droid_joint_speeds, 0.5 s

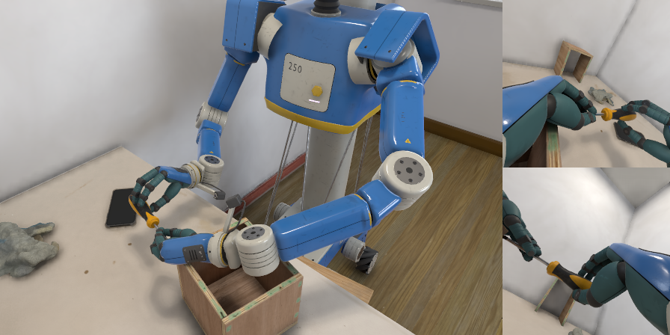R joints 14 21 -38 101 -81 -47 101, 637 -106 859, 94 -1 -33, 33 -10 94, 24, tips 15 24 124, 24 62 125, 6 64 125. L joints 54 38 -55 65 137 -37 -4, 670 1 859, -28 -88 -38, -95 31 -2, 0, tips 15 -42 124, 23 -51 125, 6 -52 126. Torso joints 517. Base. Camera 1004 483 1443, -64 -49 -59, -61 79 0

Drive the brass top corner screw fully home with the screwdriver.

[0.01, -0.09, 0.13, 0.22, 0.79, -0.05, -0.70, 0.91, 0.000, 0.003, -0.001, -0.001, -0.003, 0.000, 0.000, -0.003, -0.001, 0.00, 0.00, 0.00, 0.00, 0.00, 0.00, 0.00, 0.89, -0.001, 0.026, 0.004, 0.001, -0.021, 0.002, 0.001, -0.022, 0.002, 0.000, 0.000, 0.000, 0.000]
